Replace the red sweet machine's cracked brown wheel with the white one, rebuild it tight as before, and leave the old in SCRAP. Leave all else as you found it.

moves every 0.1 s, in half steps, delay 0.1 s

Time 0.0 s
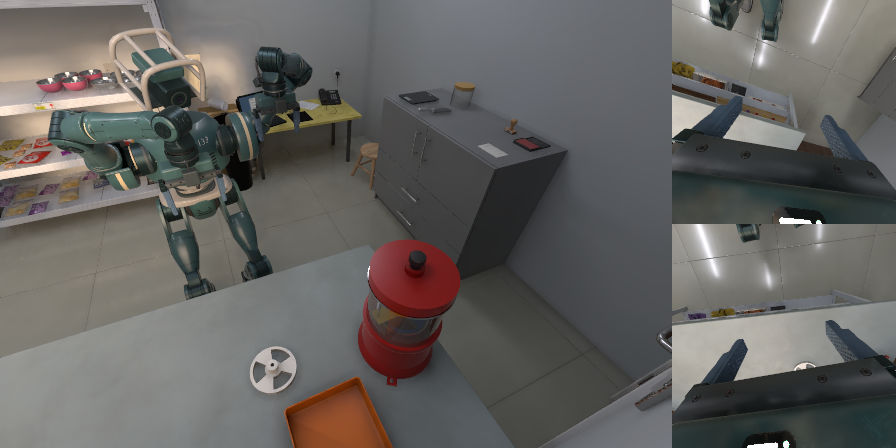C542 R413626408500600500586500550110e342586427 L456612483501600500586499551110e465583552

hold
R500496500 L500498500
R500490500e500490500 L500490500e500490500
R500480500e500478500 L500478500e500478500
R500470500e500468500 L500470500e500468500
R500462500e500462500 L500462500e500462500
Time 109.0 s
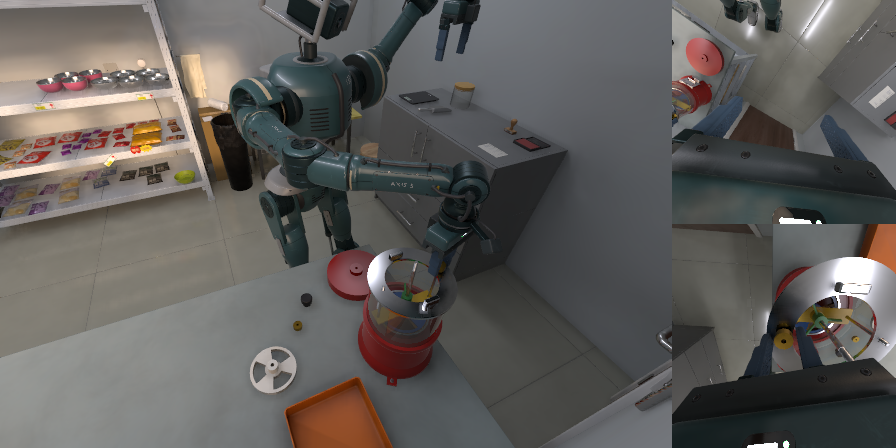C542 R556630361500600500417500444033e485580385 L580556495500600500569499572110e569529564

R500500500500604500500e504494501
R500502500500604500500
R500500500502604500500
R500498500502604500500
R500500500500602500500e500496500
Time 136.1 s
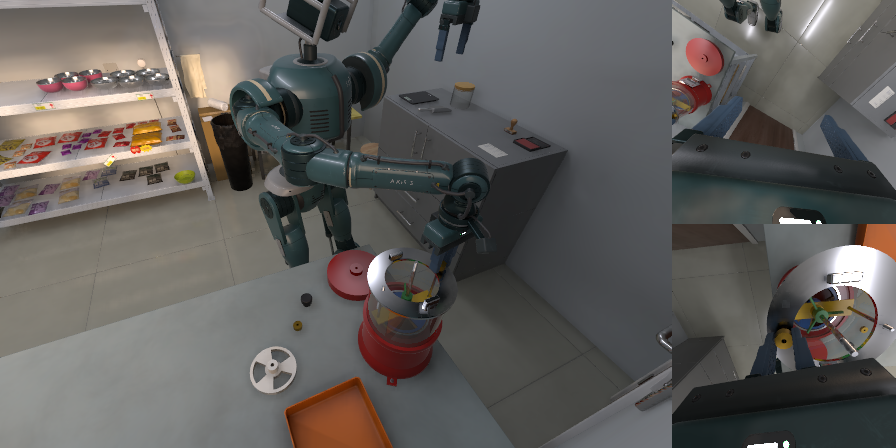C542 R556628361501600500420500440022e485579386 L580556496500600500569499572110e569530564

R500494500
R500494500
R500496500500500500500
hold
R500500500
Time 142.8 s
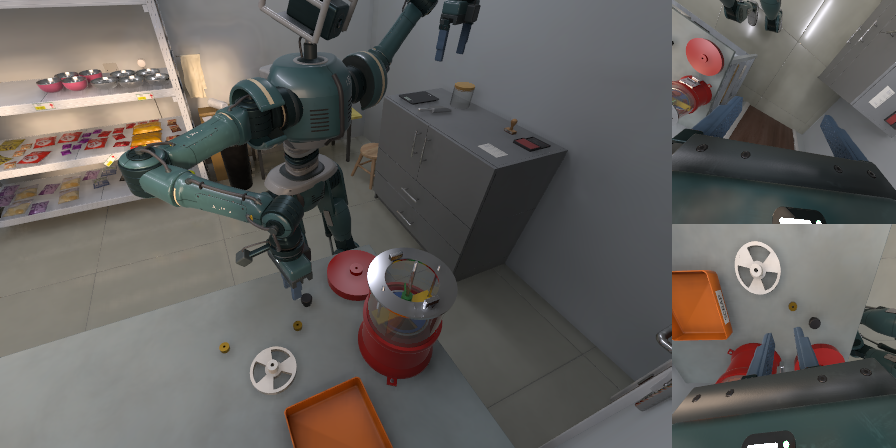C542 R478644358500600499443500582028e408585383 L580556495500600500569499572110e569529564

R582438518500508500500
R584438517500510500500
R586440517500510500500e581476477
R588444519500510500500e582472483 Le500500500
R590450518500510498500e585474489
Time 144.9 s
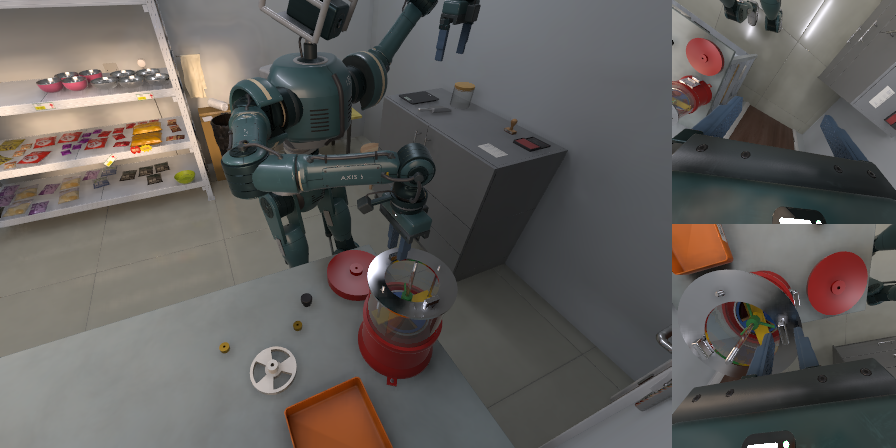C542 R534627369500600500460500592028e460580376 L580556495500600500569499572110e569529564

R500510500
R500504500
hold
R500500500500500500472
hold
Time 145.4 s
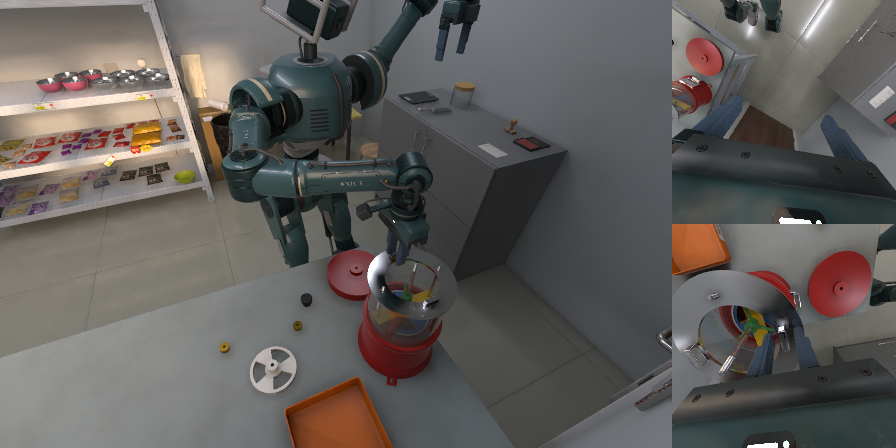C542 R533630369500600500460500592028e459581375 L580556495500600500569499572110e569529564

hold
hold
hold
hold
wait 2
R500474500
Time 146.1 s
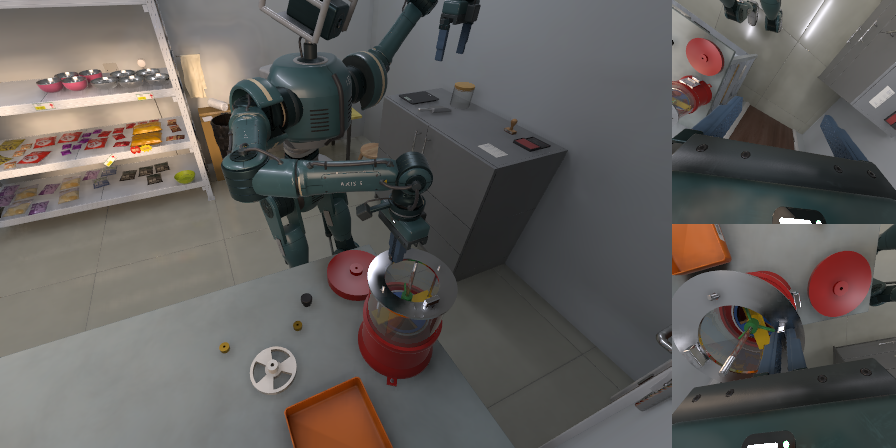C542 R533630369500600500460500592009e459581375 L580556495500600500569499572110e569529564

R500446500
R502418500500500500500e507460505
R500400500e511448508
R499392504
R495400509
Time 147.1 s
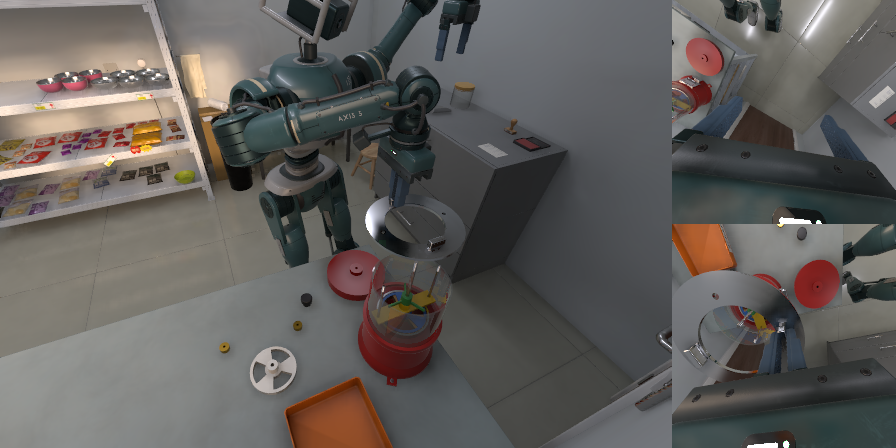C542 R529598379500600500460500592009e459564378 L580556495500600500569499572110e569529564

R461532589
R461544589
R463554585
R464564582
R467570576
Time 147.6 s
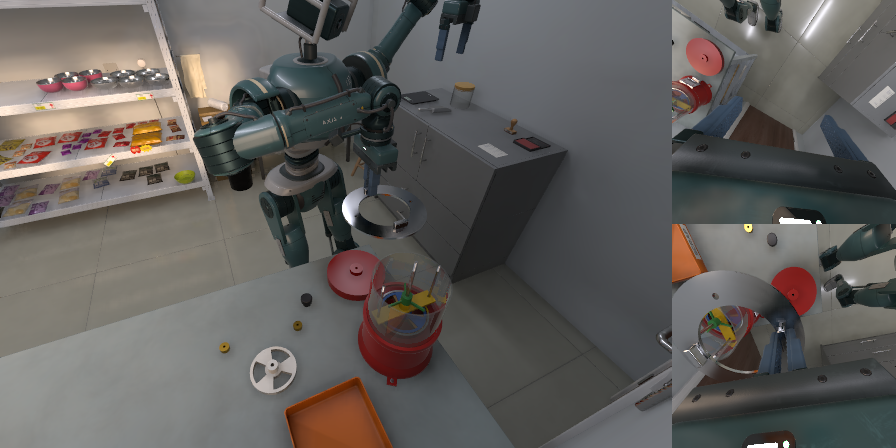C542 R519609402500600500460500592009e451567376 L580556495500600500569499572110e569529564

R475580559e495522495
R482594543e501534494
R487600532e509552495
R488602528
R490602524
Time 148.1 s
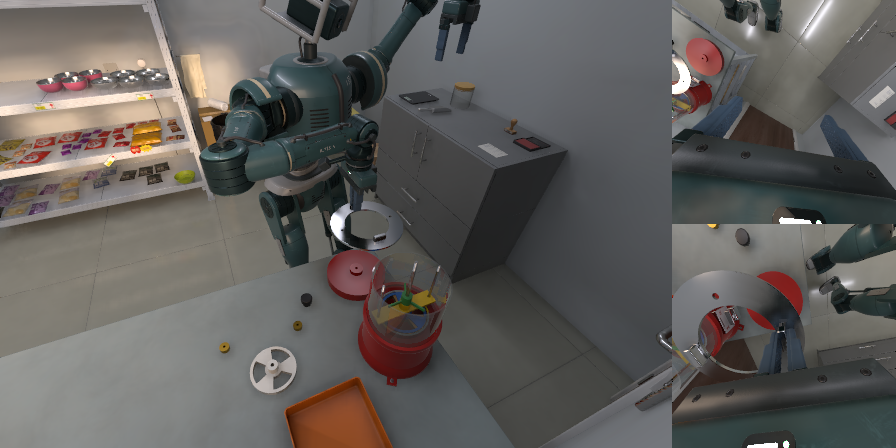C542 R513634416500600500460500592009e451577375 L580556495500600500569499572110e569529564

R492602524
R493602519498500498500
R494604513
R496604511e509550505
R496598511e513546508
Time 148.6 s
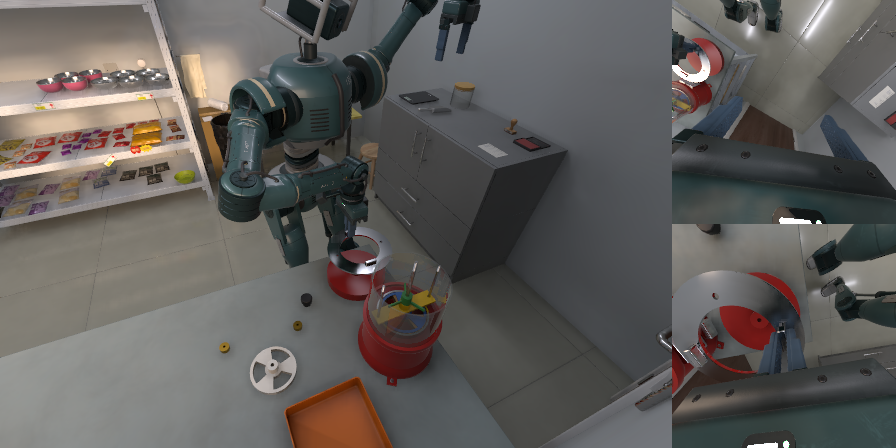C542 R511664421500600500460500592009e454592375 L580556495500600500569499572110e569529564

R495580509e509542509
R497558507e507530507
R499530504
hold
hold
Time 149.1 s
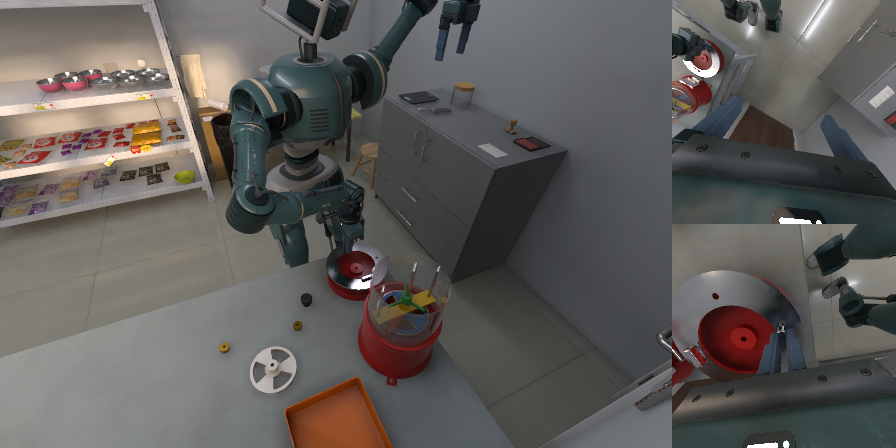C542 R510680423500600500460500592009e456602377 L580556495500600500569499572110e569529564

hold
hold
R500516498
R500534498
R500532500
R500520502500500498516
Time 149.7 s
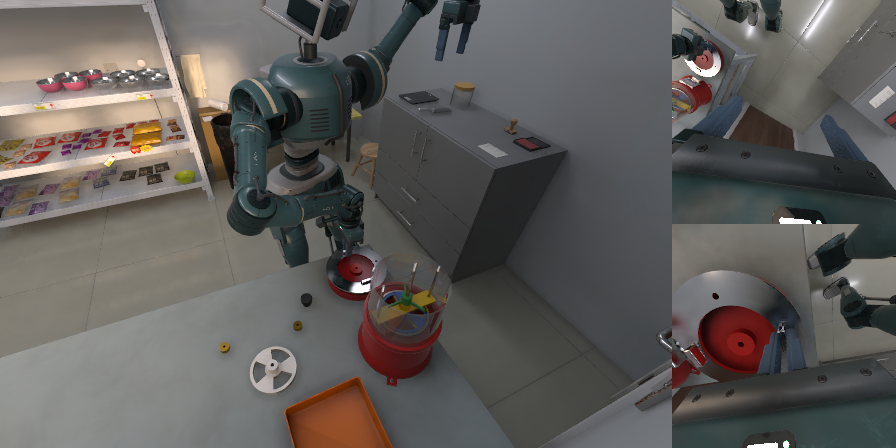C542 R510685423500600500460500592009e456604377 L580556495500600500569499572110e569529564

R500508500
R500502498500502500500
hold
hold
hold
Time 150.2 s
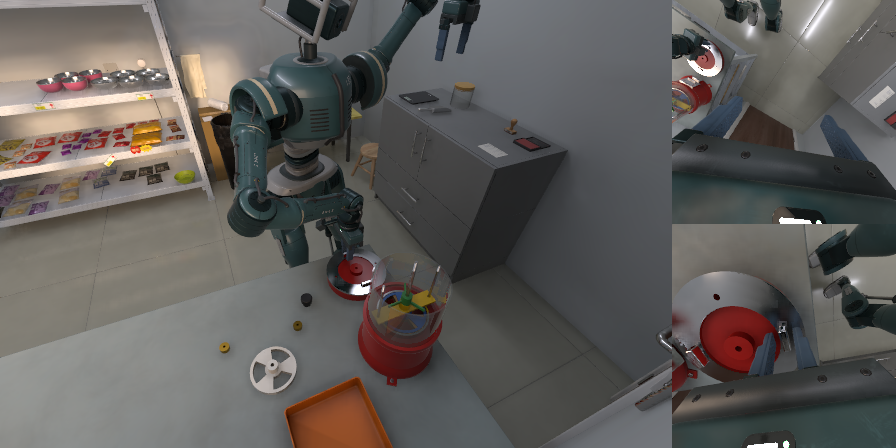C542 R510687423501600500460500592025e456605378 L580556495500600500569499572110e569529564

R500474500
R500446498
R506428485
R512420470
R520418456
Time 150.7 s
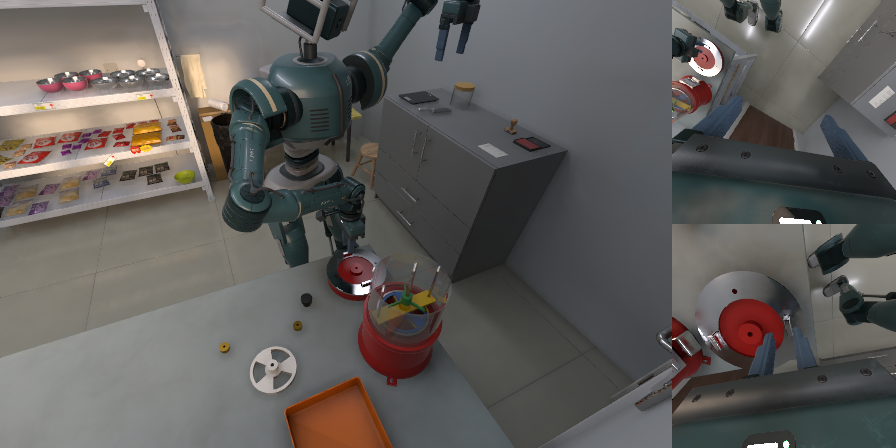C542 R511674420501600500460501592025e455600376 L580556495500600500569499572110e569529564

R522418448e487446492
R526418443
R525420441
R525422439
R527420439
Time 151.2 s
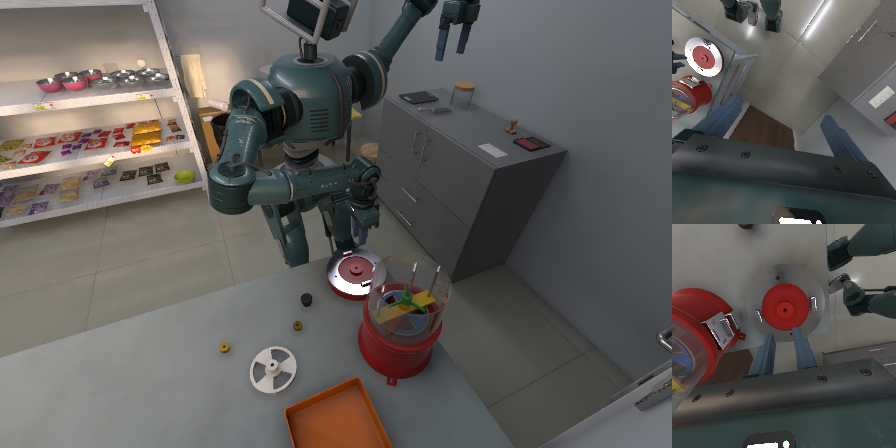C542 R517651406501600500460500592025e450587374 L580556495500600500569499572110e569529564

R527422439
R527424439
R528428435e510468502
R528434431e515466504
R528452433
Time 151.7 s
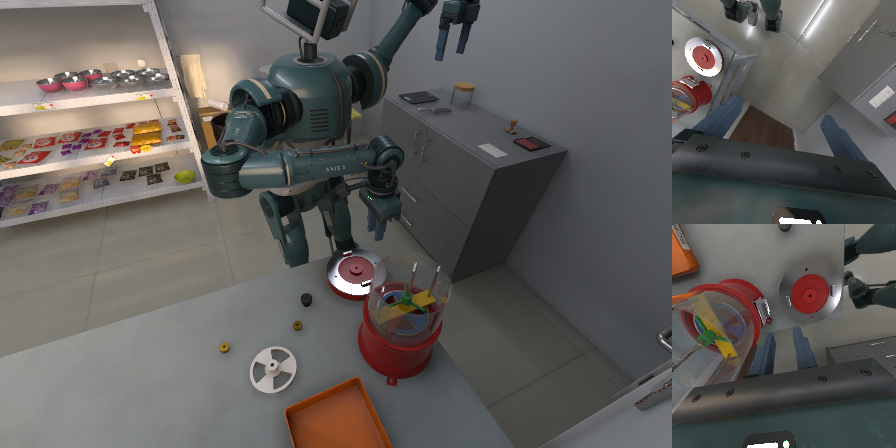C542 R525630388501600500460500592025e451578374 L580556495500600500569499572110e569529564

R529470437
R526488443
R519502455
R510506476
R503502493
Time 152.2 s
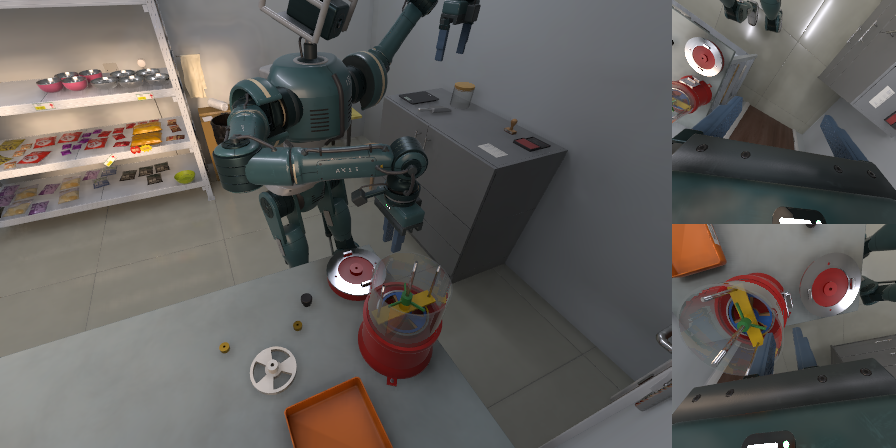C542 R532625373500600500460500592025e457576375 L580556495500600500569499572110e569529564

hold
hold
R500522500500500502500
R500542500
R500552500
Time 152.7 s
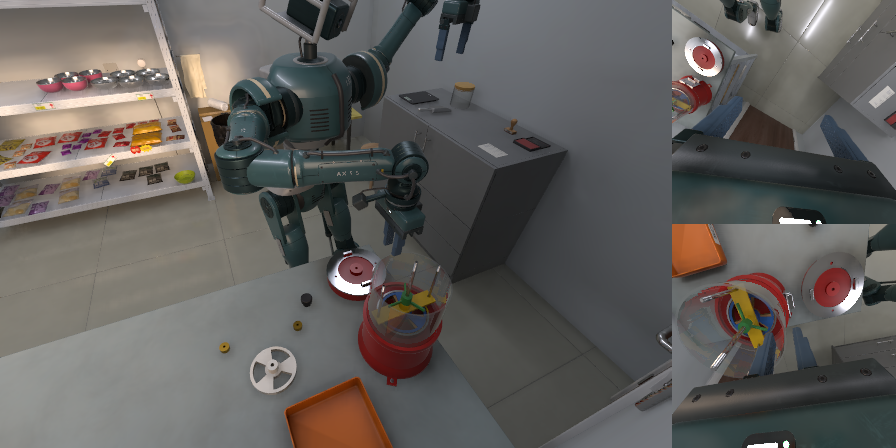C542 R532628373500600500460500592025e457576375 L580556496500600500569499572110e569529564

R500548500
R500536502
R500522502
R500512500
hold
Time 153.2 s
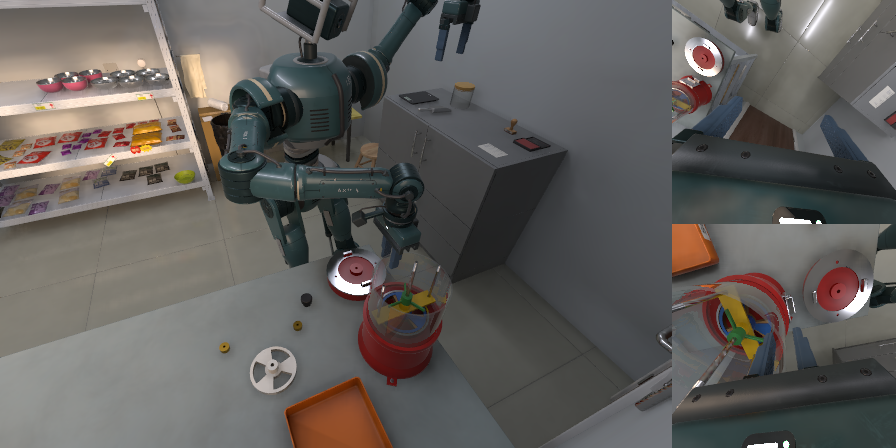C542 R532638373499600500460500592025e457582375 L580556495500600500569499572110e569529564

hold
R500500500500500500475
hold
hold
hold
hold
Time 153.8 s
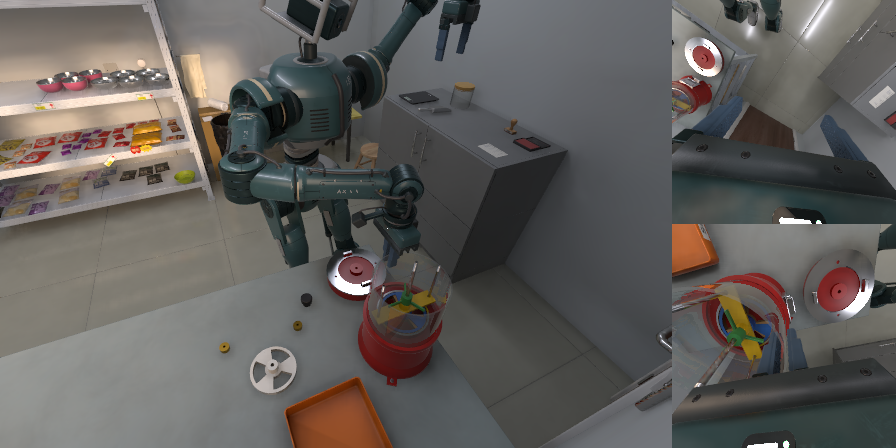C542 R532639373500600500460500592007e457582375 L580556495500600500569499572110e569529564

hold
hold
hold
R500474500e496484501
R500446498e500468502
R500418498
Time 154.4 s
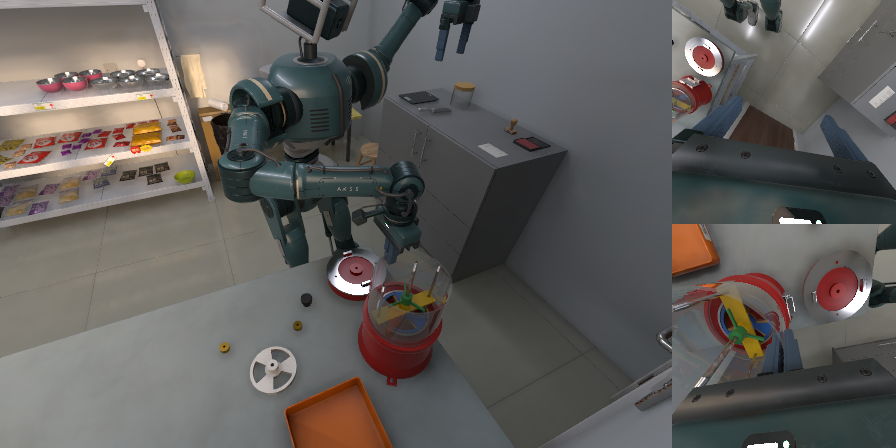C542 R532635373500600501460499592004e457581375 L580556495500600500569499572110e569529564

R500400500
R500392500
R500392500
R502392500
R502394502e513446516
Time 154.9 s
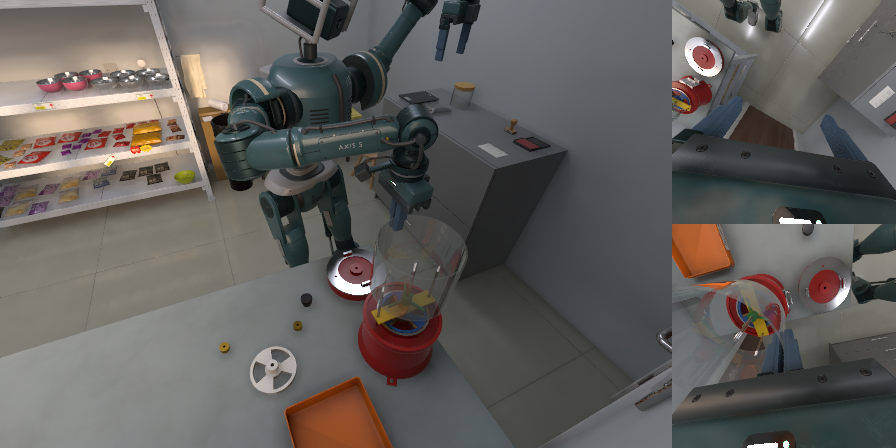C542 R532607373499600501460499592004e459570377 L580556495500600500569499572110e569529564

R500400502e509434521
R496410499e502434524
R477434495e482448517
R452460491e455466507
R425484487e425482497
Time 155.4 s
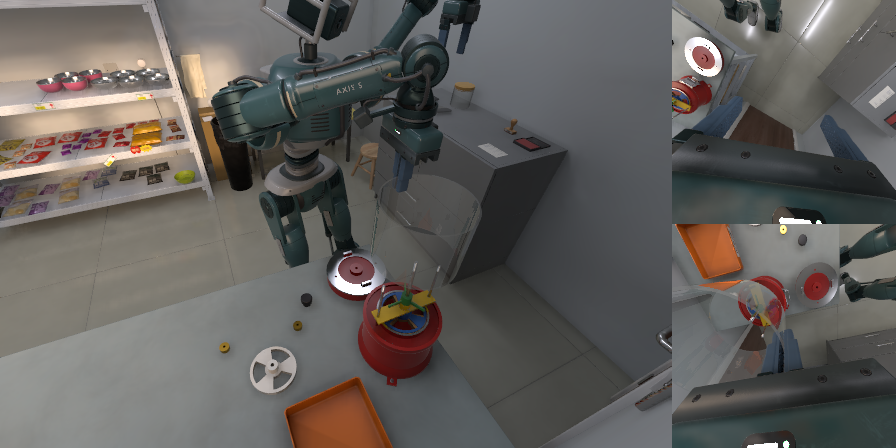C542 R528585373499600501460499592004e460554382 L580556496500600500569499572110e569529564

R404500484e408502492
R398514481e403522491
R399522475498500500500e408534492
R404530470e411536498
R406536468e415540503
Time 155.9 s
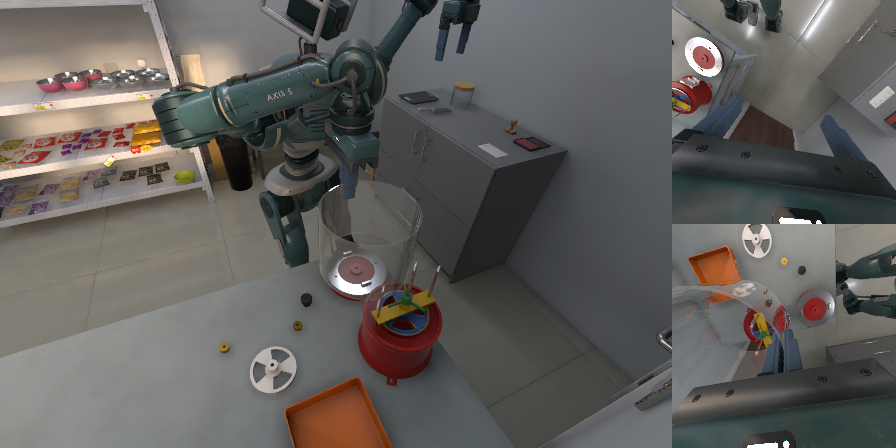C542 R502587367500600500460500592004e436556380 L580556495500600500569499572110e569529564

R408542468e418544509
R410546465e423544514
R413546463
R415548463
R414548467
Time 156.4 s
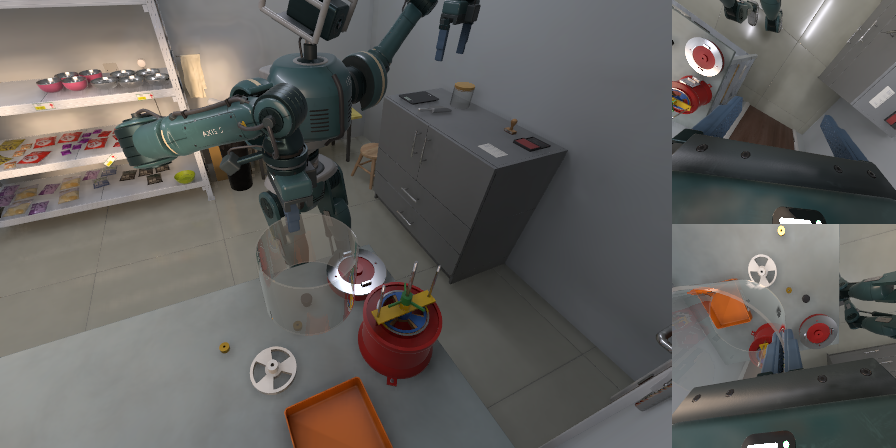C542 R477600357500600500460500592004e414569382 L580556495500600500569499572110e569529564

R412546469
R409546472
R407544476
R406540480
R404538482
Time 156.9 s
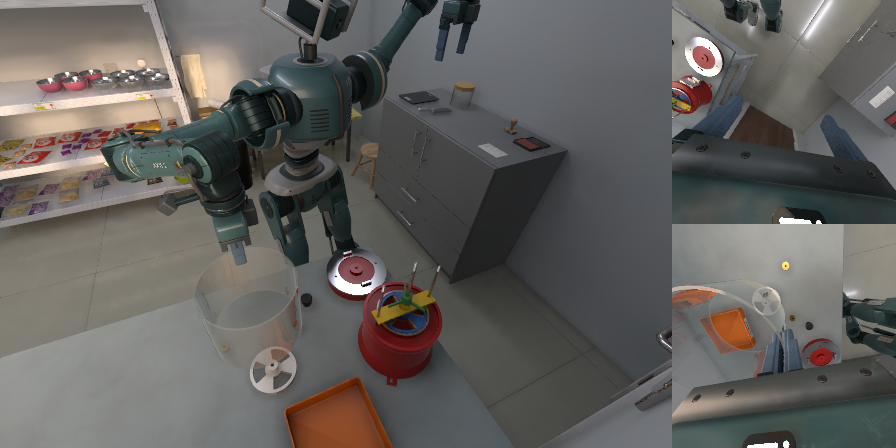C542 R452614350500600501460499592004e397581391 L580556495500600500569499572110e569529564

R401536487
R401532491498500500500
R400530495
R398530498
R399528501e464516554
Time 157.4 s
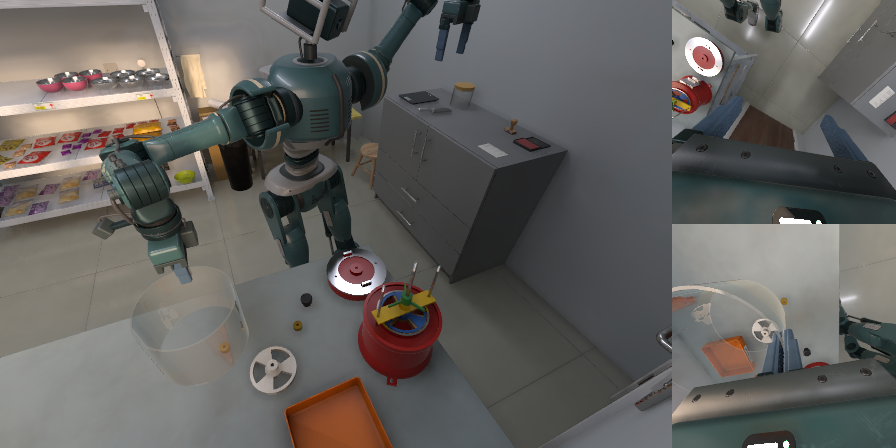C542 R425623347500600500460500592004e384591403 L580556495500600500569499572110e569529564

R398526506e464500556
R398522510e466486556
R397518512e470490555
R399516516e475490550
R401514517e479490548
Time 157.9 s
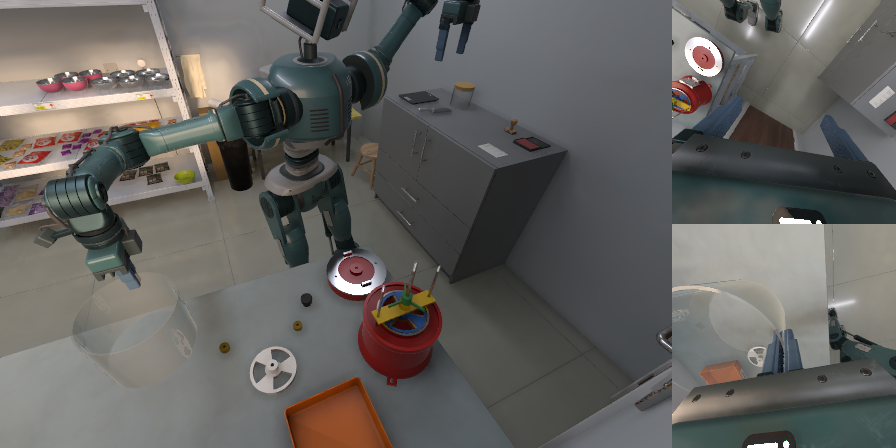C542 R396630349500600500460500592004e375591418 L580556495500600500569499572110e569529564

R417510515e485490535
R439508511e491496522
R469502507e496502513
hold
R502498500
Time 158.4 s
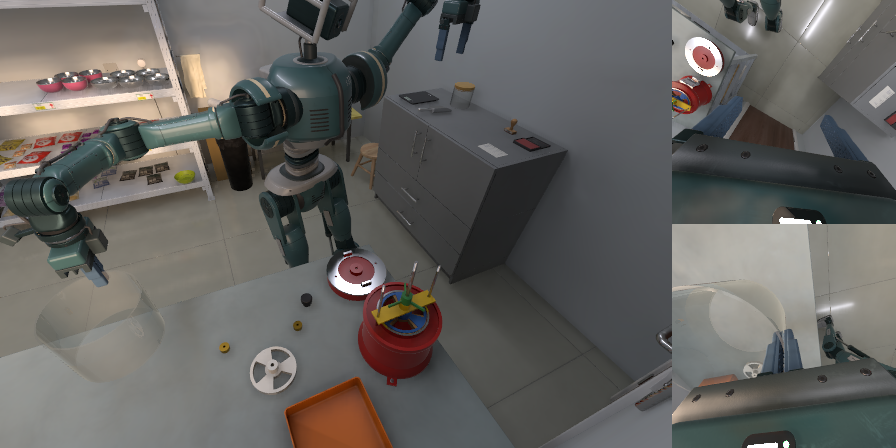C542 R379633352499600500460500592004e372589426 L580556495500600500569499572110e569529564

R502500500498500500500
hold
R500498500
R500498500498500498500
hold
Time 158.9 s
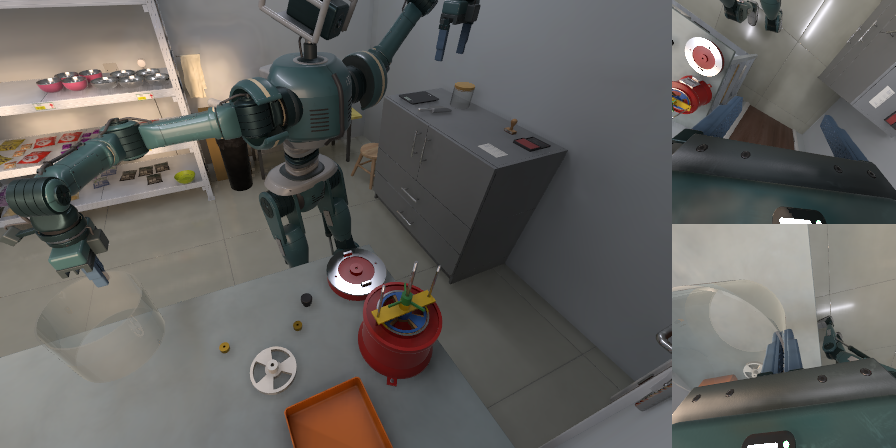C542 R379633352499600500460500592004e372589426 L580556495500600500569499572110e569529564

R500500500 L500504500
R500510500e500512498 L500514500e500514500
R500526500e500528498 L500528502e500530500
R502538500e500540500 L500540502e500540500
R502546500e500542500 L500548500e502544502
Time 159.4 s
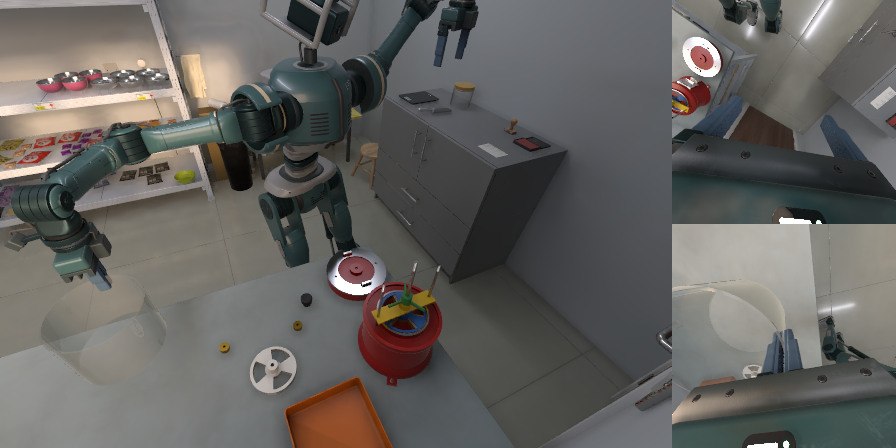C542 R379637352499600500460500592004e372593426 L580561495500600500569499572110e570532564

R500548500e500542500 L500550500e502544502
R500544500e500542500 L500546500e500542500
R500538500e500542500 L500540500e500540500
R500536500e500540500 L500536500e500538500
R500536500e500538500 L502538502e500538500
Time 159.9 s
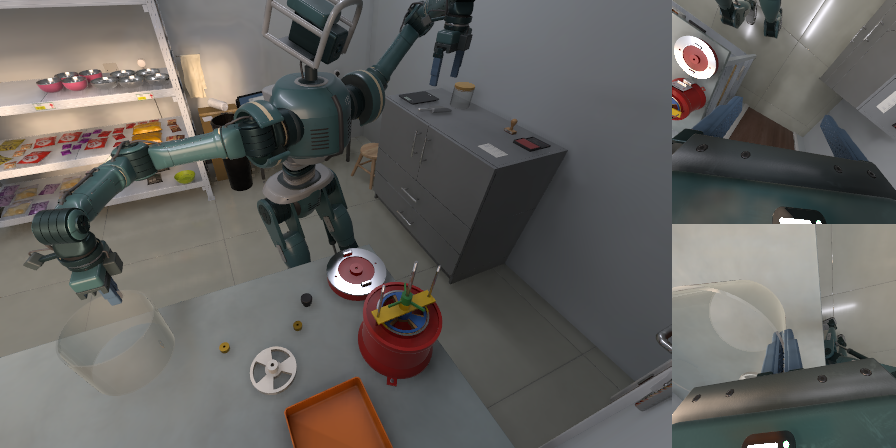C542 R379650352500600499460500592004e372604426 L580573495500600500569499572110e570544565

R500534500e500538500 L502536502e500538500
R500536500e500538500 L500538500e500538500
R500538500e500538500 L500538500e500538500
R500536500e500538500 L500538500e500538500
R500530500e500538500 L500532500e498538498
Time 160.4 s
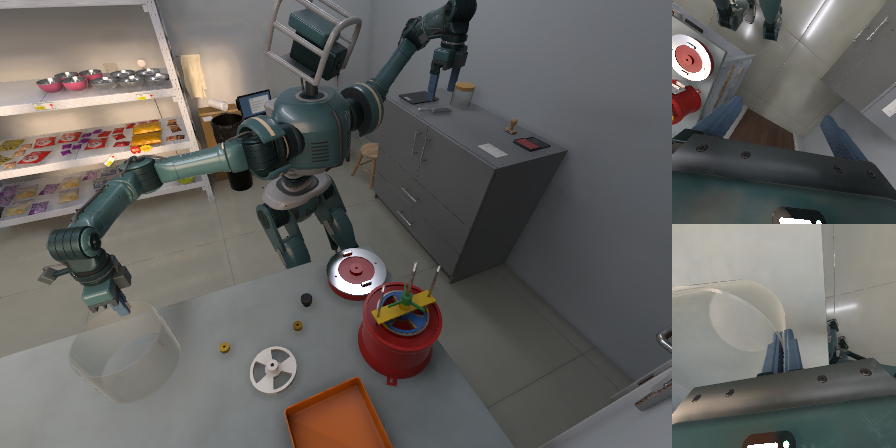C542 R379661352499600500460500592004e372615426 L580584495500600500569499572110e570554565

R502520500e500536498 L500522500e495532497
hold
hold
R500498500
hold
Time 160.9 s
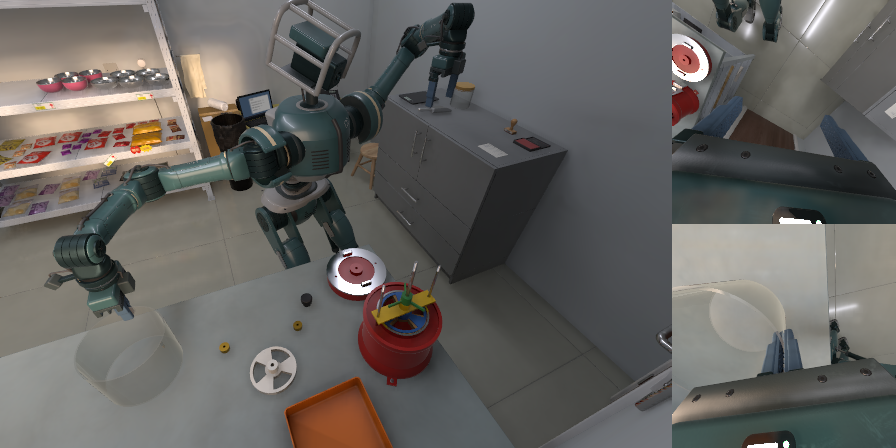C542 R379664352499600499460500592004e372621426 L580587495500600500569499572110e569560564

hold
R500514500 L500502502
R502528500500500500500
R502526500
R500518500500500500519
R500508500
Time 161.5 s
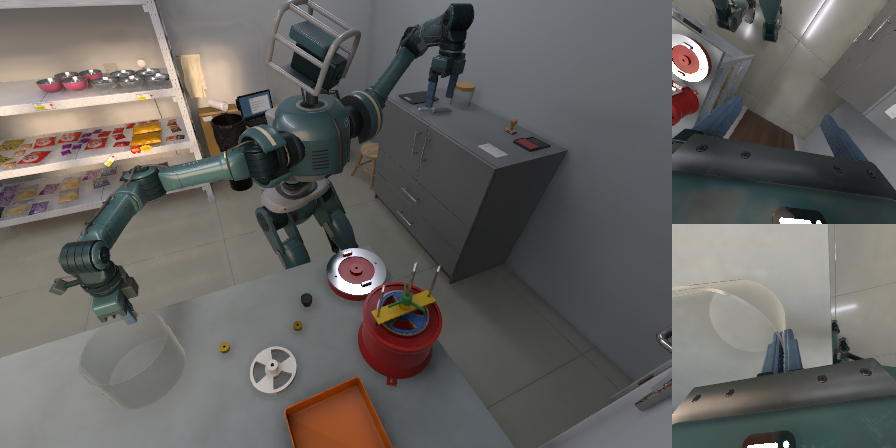C542 R380669352499600500460500592004e372622426 L580588495500600500569499572110e569561564

hold
R500500500
hold
hold
R500472500
R502446500
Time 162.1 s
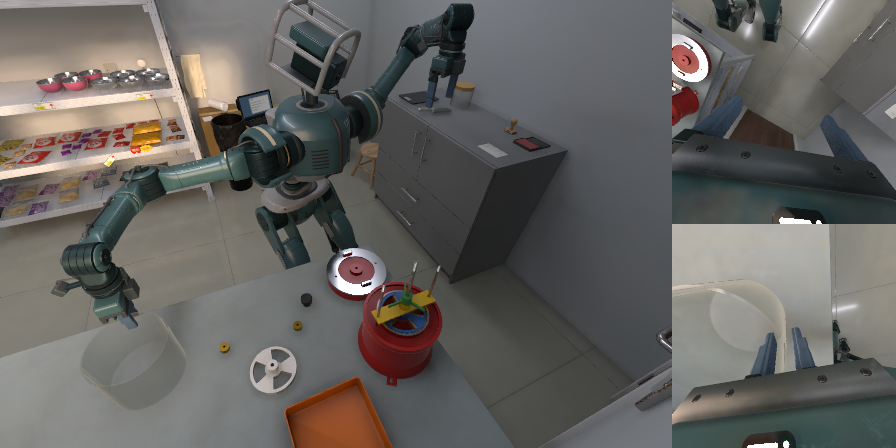C542 R379670352499600500460500592023e372622426 L580588496500600500569499572110e569561564

R510438500e501478494
R525442502500502498518e499468494
R555452504495514497500e500478498
R583462503489526496500e498484502 Le500500500
R602472504489532492500e500482502
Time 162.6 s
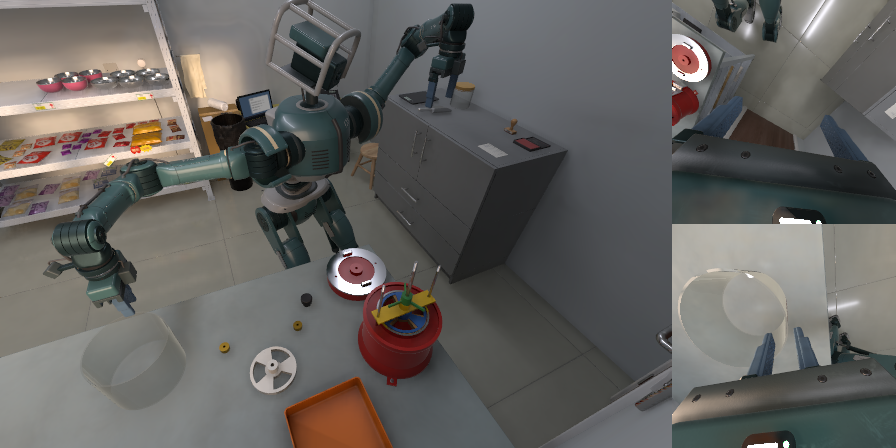C542 R386655352500600498464502593032e372616425 L580588496500600500569499572110e569561564

R606480506489532492500e501492496
R606482506489530492500e504502487
R606482504488528490500e510504474
R606482504490528487500
R606482506490530487500
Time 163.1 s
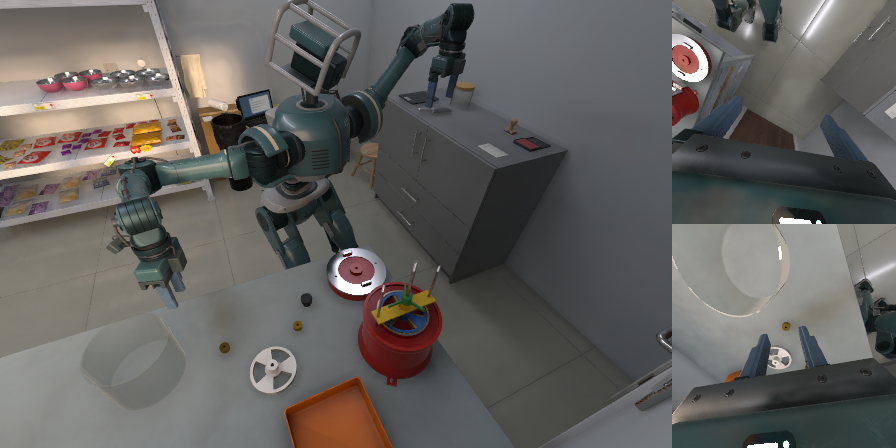C542 R415648354505599485493515599041e373614422 L580588496500600500569499572110e569560564

R606482506490530487500
R606482506492528487500
R604480504492528487500
R604480504492528487500
R606482506492528485500
